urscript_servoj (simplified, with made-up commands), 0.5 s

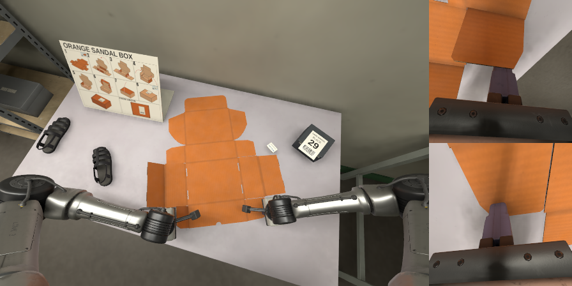R joints 52 47 -120 121 31 -63 1, 226 -214 14, 0 0 -100, 99 11 0, 0. L joints 48 43 -114 134 30 -81 21, 186 156 77, 0 0 -100, -99 -11 0, 0. Torso joints 481. Base. Head 0 69. Camera 216 -1 804, 36 0 -93, 0 -100 0
right: servoj([0.9114, 0.8232, -2.1027, 2.1192, 0.5342, -1.0936, 0.0248])
right: rq_move(255)
left: servoj([0.8325, 0.7436, -1.9864, 2.3440, 0.5248, -1.4053, 0.3581])
left: rq_move(255)
set_torso([0.481])
set_base([0.000, 0.000, 0.0000])
set_head([0.0001, 1.1998])

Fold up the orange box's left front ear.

right: servoj([0.8995, 0.8112, -2.1033, 2.0972, 0.5275, -1.0874, 0.0297])
left: servoj([0.8177, 0.5323, -1.9349, 2.2512, 0.5958, -1.4889, 0.4264])
left: rq_move(254)
set_base([0.000, 0.000, 0.0002])
set_head([-0.0020, 1.1989])
